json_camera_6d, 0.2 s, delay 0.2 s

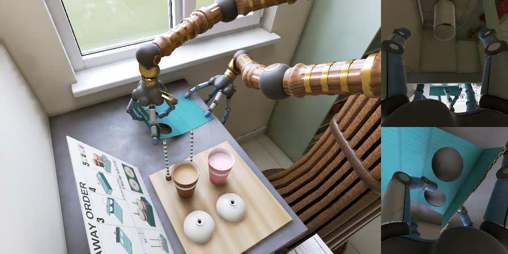R -160 -39 957, -9 68 72, -98 9 -20, 59, tips 0 -36 165, 146 0 157, 3 42 168, -146 0 158. L 75 -90 1137, -58 78 24, 82 54 19, 195, tips 0 110 179, 110 0 179, 0 -111 179, -110 0 179. Base. Camera 1585, 1 -68 -74
{"right": {"position": [-0.160, -0.039, 0.957], "rotation": [0.199, 0.725, -0.660, -0.976, 0.087, -0.199], "gripper": 0.059, "thumb": [0.000, -0.036, 0.165], "index": [0.146, 0.000, 0.157], "middle": [0.003, 0.042, 0.168], "ring": [-0.146, 0.000, 0.158]}, "left": {"position": [0.075, -0.090, 1.137], "rotation": [-0.016, -0.303, 0.953, 0.818, 0.544, 0.187], "gripper": 0.195, "thumb": [0.000, 0.110, 0.179], "index": [0.110, 0.000, 0.179], "middle": [0.000, -0.111, 0.179], "ring": [-0.110, 0.000, 0.179]}, "base": [0.000, 0.000, 0.000]}

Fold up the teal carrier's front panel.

{"right": {"position": [-0.120, -0.083, 0.955], "rotation": [0.189, 0.726, -0.662, -0.958, -0.011, -0.286], "gripper": 0.046, "thumb": [0.000, -0.035, 0.165], "index": [0.146, 0.000, 0.157], "middle": [-0.002, 0.029, 0.162], "ring": [-0.146, 0.000, 0.157]}, "left": {"position": [0.073, -0.078, 1.146], "rotation": [0.013, -0.351, 0.936, 0.847, 0.502, 0.176], "gripper": 0.186, "thumb": [0.000, 0.110, 0.179], "index": [0.110, 0.000, 0.179], "middle": [0.002, -0.086, 0.185], "ring": [-0.072, 0.005, 0.187]}, "base": [0.000, 0.000, 0.000]}
